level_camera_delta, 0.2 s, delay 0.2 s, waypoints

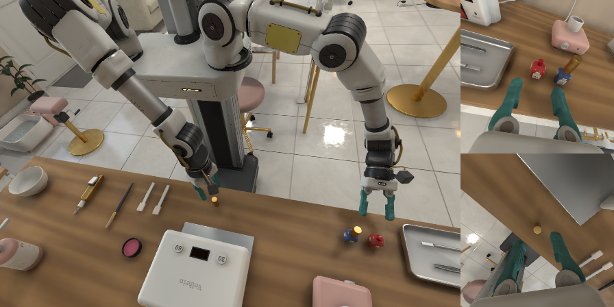R -129 545 295, 8 99 -13, -71 -3 -71, 40. L 318 597 221, -21 48 -85, -97 0 24, 47. Camera 1408, -10 79 61, 99 12 0

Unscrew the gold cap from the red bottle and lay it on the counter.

R496474506485500490500 L506477522508501498500
